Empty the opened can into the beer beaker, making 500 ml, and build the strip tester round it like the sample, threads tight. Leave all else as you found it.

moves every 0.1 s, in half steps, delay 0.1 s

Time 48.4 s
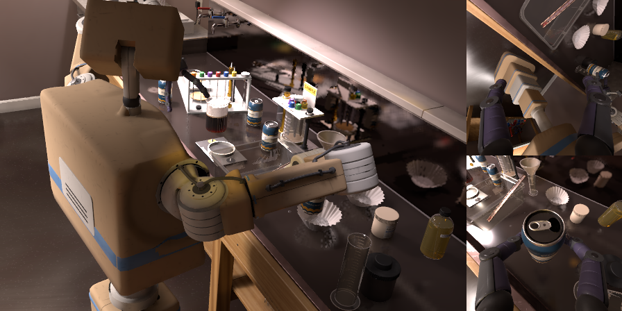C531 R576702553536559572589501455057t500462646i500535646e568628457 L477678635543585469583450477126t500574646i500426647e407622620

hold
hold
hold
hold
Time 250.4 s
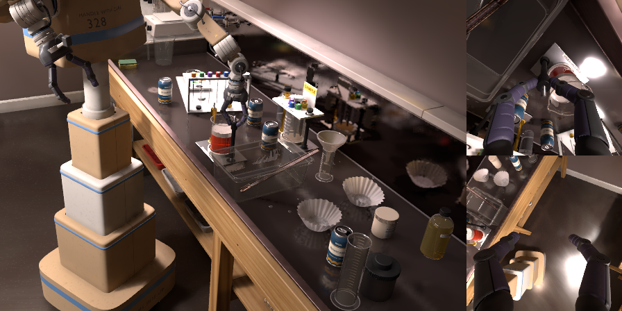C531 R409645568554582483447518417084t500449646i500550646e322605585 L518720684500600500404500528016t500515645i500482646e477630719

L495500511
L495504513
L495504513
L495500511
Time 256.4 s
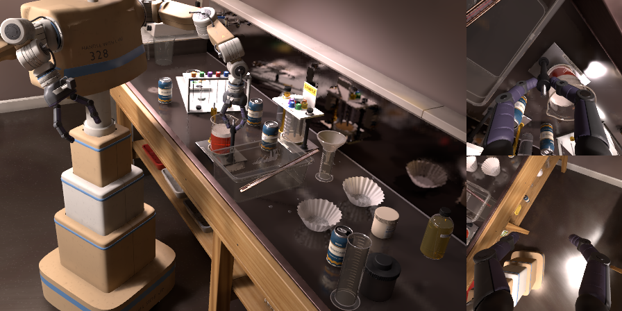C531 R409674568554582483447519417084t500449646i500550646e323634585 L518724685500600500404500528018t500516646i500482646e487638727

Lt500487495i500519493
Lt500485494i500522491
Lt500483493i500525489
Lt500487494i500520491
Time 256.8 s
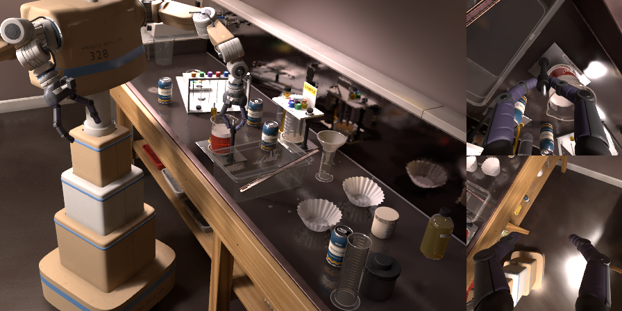C531 R409674568554582483447518417084t500449646i500550646e323634584 L518724685500600500404500528017t500515646i500482646e487638728

Lt500496498i500507498
Lt500502500i500499500
Lt500504500i500497500
Lt500505500i500495500
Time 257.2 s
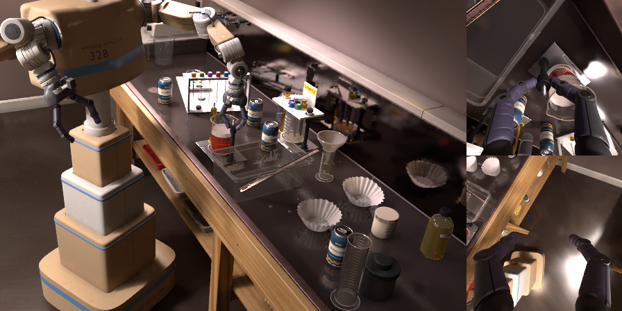C531 R409674568554582483447519417084t500449646i500550646e323634584 L518724685500600500404500528020t500517646i500480646e487638728

Lt500508500i500494500
Lt500506500i500495500
Lt500503500i500499500
hold
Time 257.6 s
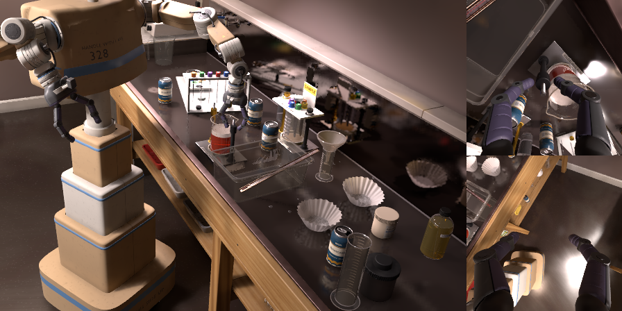C531 R409674569554582483447518417084t500449646i500550646e323634584 L518725686500600500404500528034t500525646i500475647e487639728

L501496508
L505494514
hold
hold
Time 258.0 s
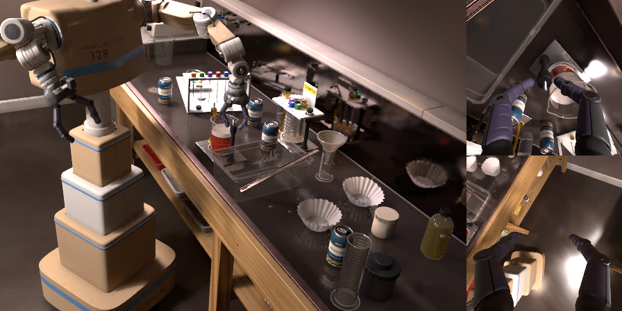C531 R409674569554582483447519417084t500449646i500550646e323634585 L519724687500600500404500528033t500525646i500476646e487638728

hold
Lt500495500i500505500
hold
Li500505500
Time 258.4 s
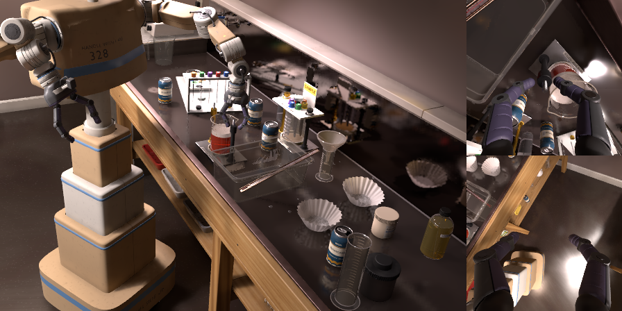C531 R409674568554582483447519417084t500449646i500550646e323634585 L519724687500600501404500528028t500522646i500477647e487638728

Lt500495500i500505500
Lt500501500i500505500
Lt500501500i500502500
L499498506t500495498i500507497
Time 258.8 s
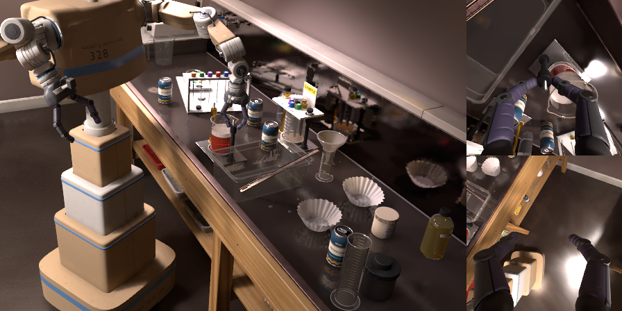C531 R409674568554582483447518417084t500449646i500550646e323634584 L519724687500600500404500528023t500521646i500481647e487638728

Lt500488496i500513495
R498496504 L497498506500504500500t500485495i500519492
L497496506498522500500
L496496504498544500500
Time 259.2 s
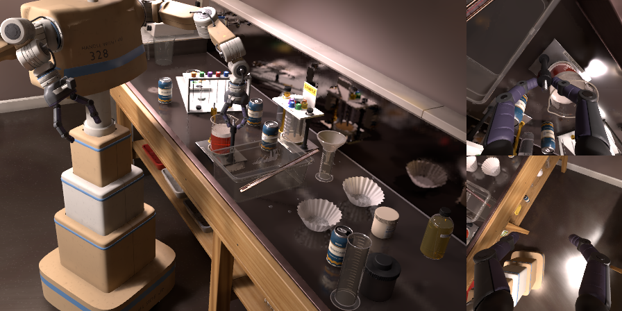C531 R409674568554582483447519417084t500449646i500550646e323634585 L519724687500600501405499531019t500519646i500483646e487638728

L496496504500572500500
L497496506500592500500i500519492
L497496506500602500500
L497496506500604500500
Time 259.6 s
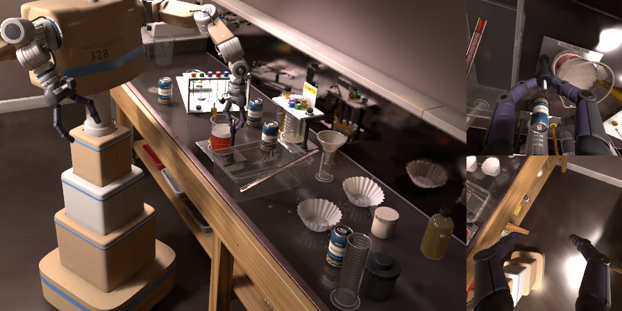C531 R409674568554582483447519417084t500449646i500550646e322634585 L519724687500600500436500577019t500518646i500482646e488636729

L497496508500602500500e500498496
L497496508500602500500e500502496
L497496508500602500500e495506494
L497496508500606500500e497504494
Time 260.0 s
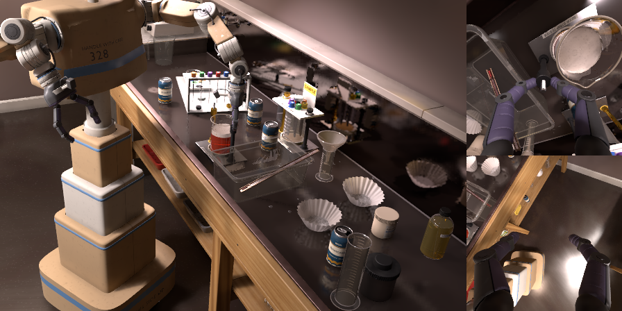C531 R409674568554582483447519417084t500449646i500550646e322634585 L519724687500600500506500600019t500517646i500481646e488634730

L497498508500602500500e497504494
L497496510500604500500e495504494
L497496510502602500500e497502490
L497498512502604500500e493502491
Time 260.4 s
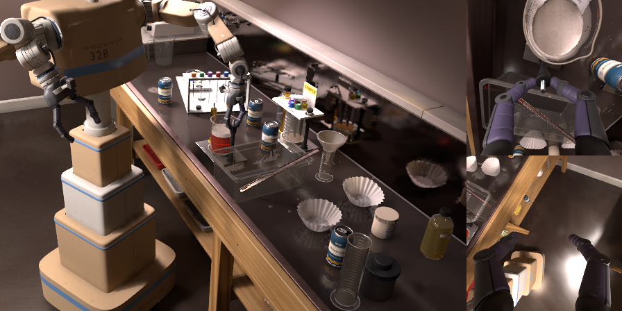C531 R409674568554582483447519417084t500449646i500550646e322634585 L519724686500600499573501568019t500517646i500481646e488634730

L497496512502604500500e495506490
L499496512502602500500e497508490
L499498512500602500500e493504493
L499496514500600500500e495502494
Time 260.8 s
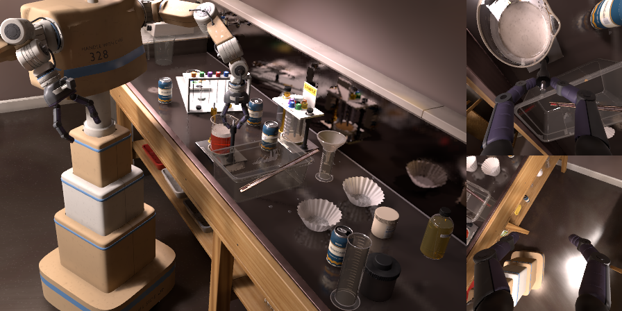C531 R409674568554582483447519417084t500449646i500550646e323635584 L519724686500600500600500499019t500517646i500481646e488634729

L501496514502604498500e497504492
L501498514502602498500e497504492
L501498512502602500500e497504490
Re504500500 L503496512500604500500e495506490
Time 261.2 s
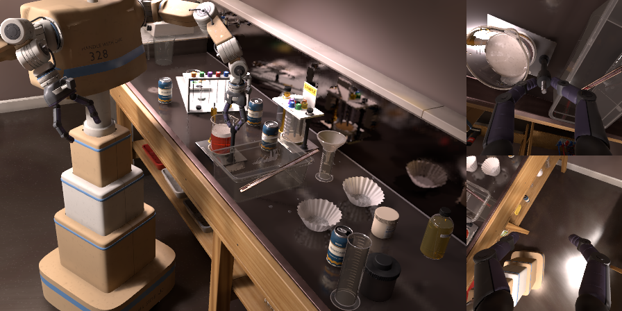C531 R409674568554582483447519417084t500449646i500550646e323634584 L518724686500600500572500431019t500518646i500483646e488634729

L503496512500604498500e497508494
Re502496500 L503498510500604498500e499504494
L503498510500602498500e495504494
Re504506498 L503496508500604500500e495502492
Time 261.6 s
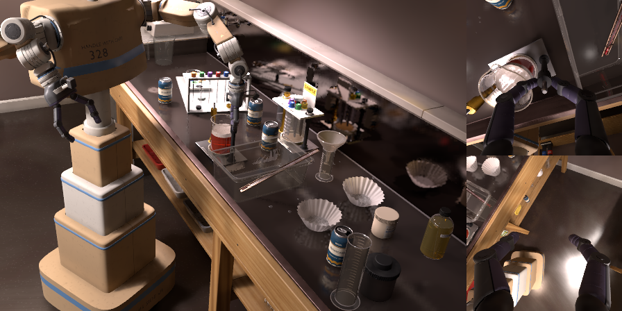C531 R409674569554582483447518417084t500449646i500550646e323634585 L518724687500600500503500400019t500519646i500483646e488634729

L503498508500600500500e493502493
L501496506500600498500e493504495
L501496506500582498500
L501498506500562500500
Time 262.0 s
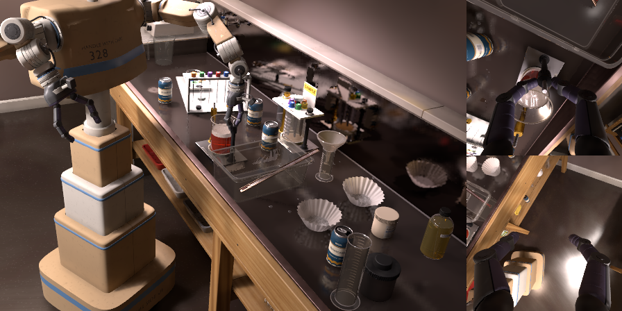C531 R409674568554582483447519417084t500449646i500550646e323634584 L518724687500600500436500423019t500519646i500483646e488634729

L500496504500534500500
L500496504
hold
hold
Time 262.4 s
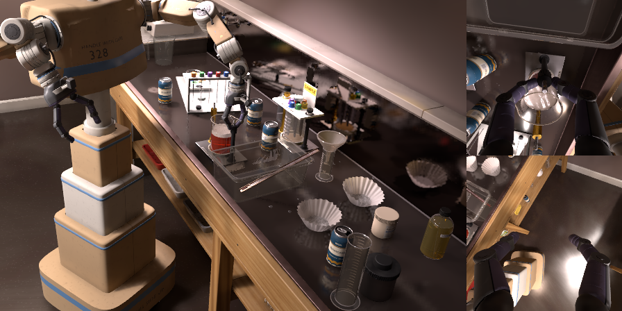C531 R409674568554582483447518417084t500449646i500550646e322634585 L519724687499600500421499439019t500519646i500483646e488633729

hold
Lt500493498i500509497
Lt500499500i500501500
Lt500502500i500498500
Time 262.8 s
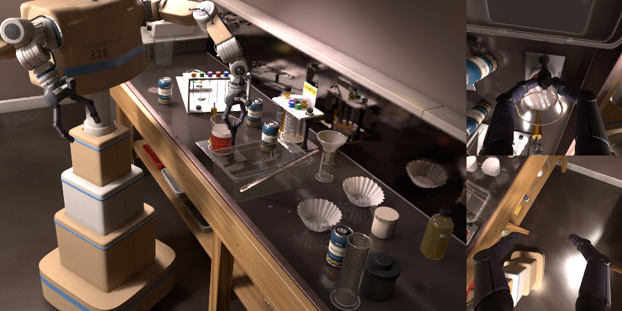C531 R409674568554582483447518417084t500449646i500550646e322634585 L519724687499600500421499439020t500519646i500483646e488633729

Lt500504500i500496500
hold
Lt500502500i500497500
Li500498500
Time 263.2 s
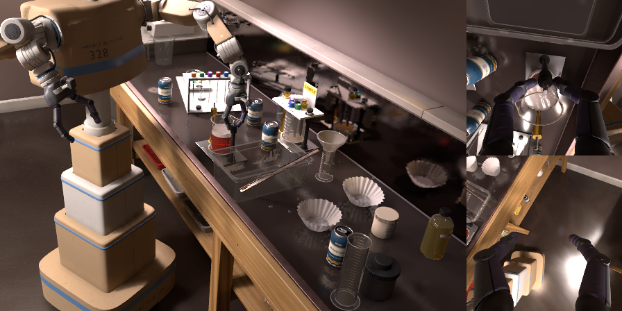C531 R409674568554582483447518417084t500449646i500550646e322634585 L519724687500600500421500438027t500523646i500479646e488633729

Li500498500
L496498504500488500500
L496498504500466500500
L498498504500440500500i500499500
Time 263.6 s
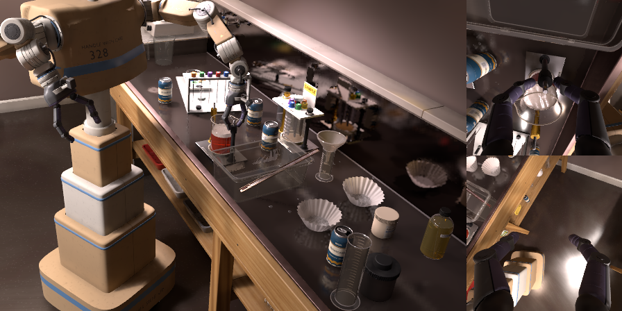C531 R409674568554582483447518417084t500449646i500550646e322634585 L519724687500600500426500433030t500524646i500477646e488633729

L498498504500418500500
L496498504500402500500
L497498506500398498500
L497498506500396500500
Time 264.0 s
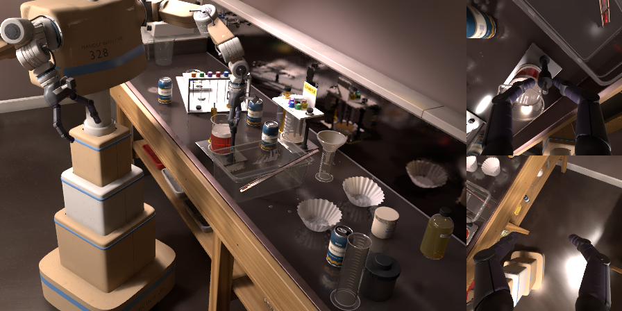C531 R409674568554582483447518417084t500449646i500550646e322634585 L519724687500600500478500402030t500524646i500477646e487636729

L497498506500396500500e493514493
L496498504500398500500e493508493
L498496504500398500500e497502490
L497496506500398500500e497500492
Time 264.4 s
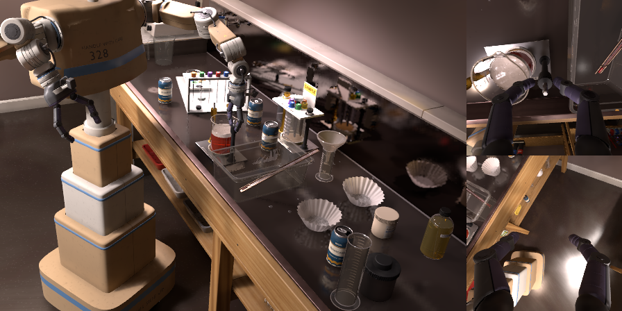C531 R409674568554582483447519417084t500449646i500550646e322634585 L519724687500600500551500414030t500524646i500477646e488639729

L497498506500398500500e497500494
L497498506500398500500
L496498504500396500500e495506490
L496498504500398500500e495500492
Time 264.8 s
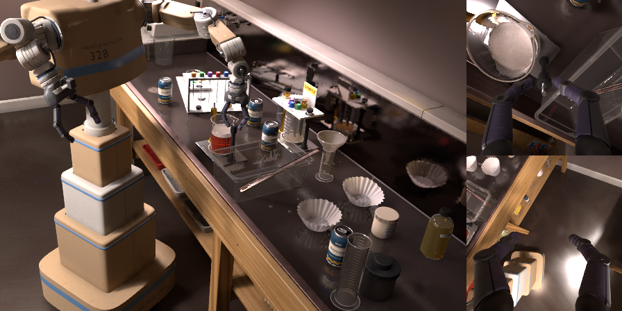C531 R409674569554582483447519417084t500449646i500550646e322634585 L519724687500600500596500472030t500524646i500477646e488639729

L497498506500396500500
L497498506500396500500e497502492
L497498506500396500500
L496496504500398500500e495500490
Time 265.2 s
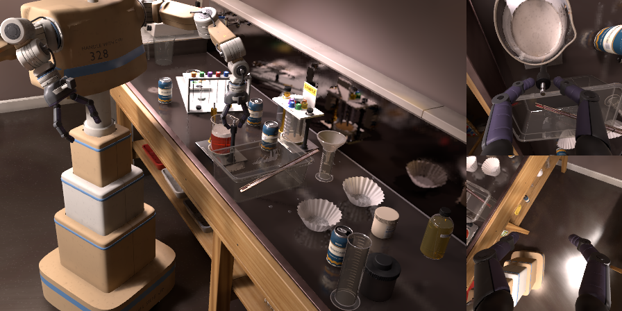C531 R409674568554582483447519417084t500449646i500550646e323634585 L519724687500600500589500546030t500524646i500477646e488639729

L496498504500396500500
L497498506500398500500e497502492
L497498506500398500500e498496496
L497496506498398500500
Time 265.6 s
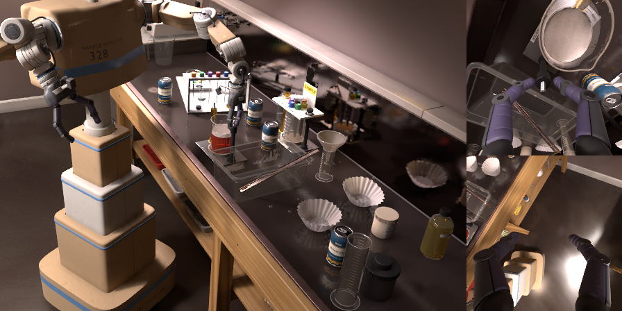C531 R409674568554582483447519417084t500449646i500550646e323634585 L519724687500600501533499594030t500524646i500477646e487639728

L496496504498396500500e500504496
L497498506500394500500
L496498504500396500500e493500493
L496500504500398500500
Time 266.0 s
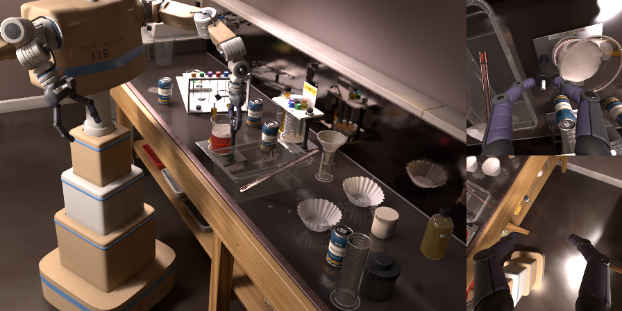C531 R409674569554582483447518417084t500449646i500550646e323634585 L519724687500600500458500591030t500524646i500477646e487639728

L499496506500398500500e495502492
L497498506500408500500
L497498506500426500500e498498496
L495498507500452500500
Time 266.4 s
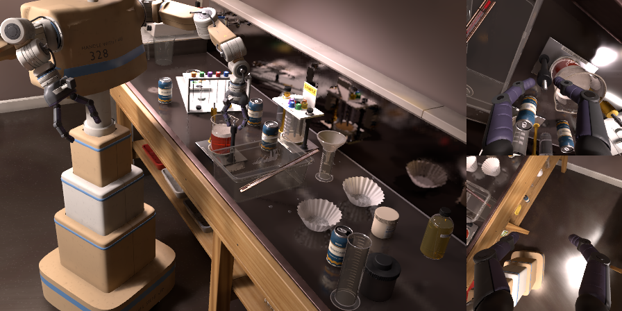C531 R409674568554582483447518417084t500449646i500550646e322634585 L519724687500600500410500543030t500524646i500477646e487639728

L497496506500478500500
hold
hold
Lt500494499i500505500
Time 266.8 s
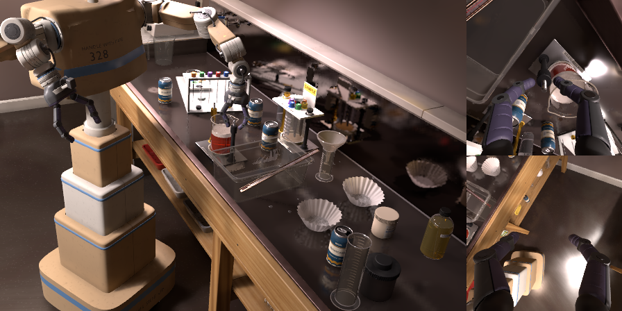C531 R409674568554582483447519417084t500449646i500550646e323635585 L519724687500600500404499529030t500524646i500477646e487638728

hold
Lt500494500
Lt500501500i500505500
Lt500498499i500504499
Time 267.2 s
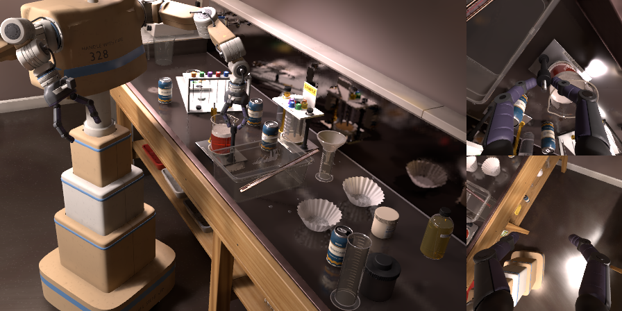C531 R409674568554582483447519417084t500449646i500550646e323635584 L519724687500600500404499529022t500519646i500480647e487638728

Lt500493497i500511496
Lt500487495i500517493
Lt500486495i500518493
L496498504500504500500i500518493
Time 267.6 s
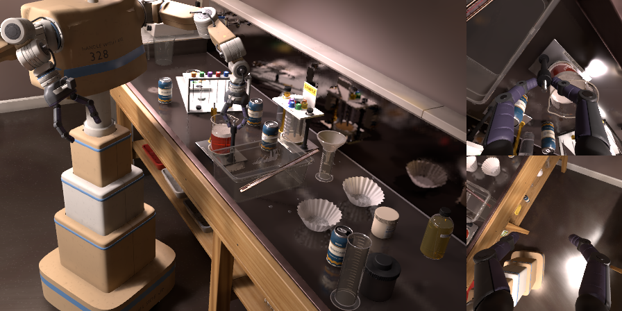C531 R409674568554582483447518417084t500449646i500550646e323635584 L519724687500600500404499529019t500518645i500482646e487638728

L496496504500522500500
L496496504498546500500
L496498504498572500500
L496498504500592500500
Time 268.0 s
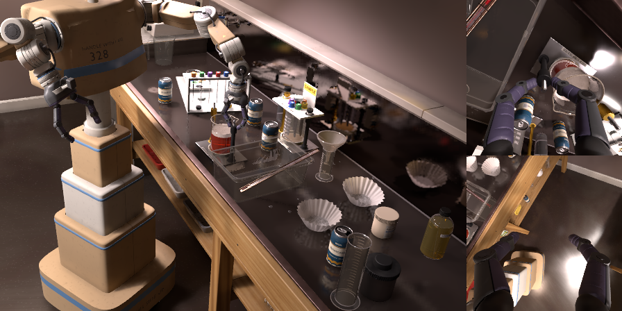C531 R409674568554582483447518417084t500449646i500550646e323635585 L519724687500600500413500550019t500517645i500482646e488638729

L496496504500602500500
L496496504500604500500
L495498507500606500500e498496496
L495498507500602500500
